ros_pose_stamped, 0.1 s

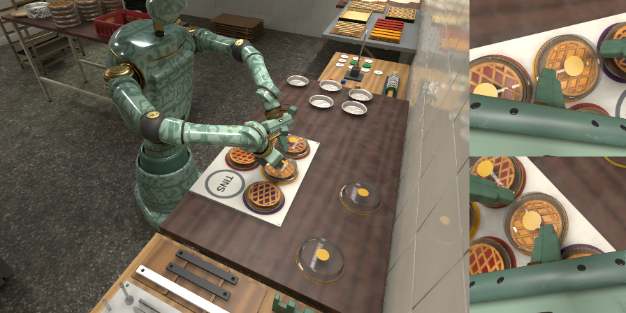R 709 -201 91, 32 51 -79, 86 -51 2, 0. L 697 -102 81, 49 -26 -83, -48 -88 0, 0. Base. Camera 904 -953 790, -33 68 -66, 90 44 0
right_pose: {position: {x: 0.7093, y: -0.2010, z: 0.0914}, orientation: {x: -0.821, y: -0.473, z: -0.283, w: 0.150}}
right_gripper: {position: 0.0000}
left_pose: {position: {x: 0.6966, y: -0.1025, z: 0.0806}, orientation: {x: 0.927, y: -0.236, z: 0.284, w: 0.070}}
left_gripper: {position: 0.0000}
base: {forward: 0.0000, left: 0.0000, turn_left: 0.000}

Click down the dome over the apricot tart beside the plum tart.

right_pose: {position: {x: 0.6982, y: -0.2139, z: 0.1004}, orientation: {x: -0.855, y: -0.386, z: -0.319, w: 0.131}}
left_pose: {position: {x: 0.7093, y: -0.0842, z: 0.0753}, orientation: {x: 0.921, y: -0.270, z: 0.268, w: 0.079}}
left_gripper: {position: 0.0001}
base: {forward: 0.0001, left: 0.0002, turn_left: 0.000}
